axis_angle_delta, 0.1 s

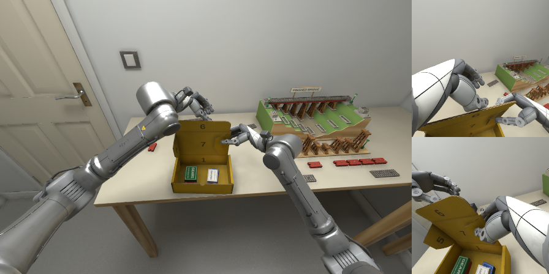R 640 -84 1020, 7 88 -48, 100 -4 8, 1, tips 17 43 132, 25 60 134, 6 61 134, -11 62 129. L 673 -27 1120, 5 -67 -74, -99 4 -11, 34, tips 14 -26 134, 25 -76 135, 7 -77 135, -11 -77 131. Base. Camera 139 -2 1480, 75 -2 -66, -2 -100 0

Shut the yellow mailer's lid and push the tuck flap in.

right position: 0.0 0.0 -0.5; rotation: -0.52 0.84 -0.14 0.6; gripper: 0.0; thumb: -0.9 2.5 -1.2; index: -0.3 -1.3 -0.5; middle: -0.1 -1.2 -0.5; ring: 0.0 -0.1 0.0
left position: -3.4 0.1 -0.7; rotation: 0.01 0.06 -1.00 0.5; gripper: 3.7; thumb: 0.0 0.1 0.0; index: 0.0 0.0 -0.1; middle: 0.0 -0.1 0.0; ring: 0.0 -0.1 0.0
base: 0.0 0.0 0.0
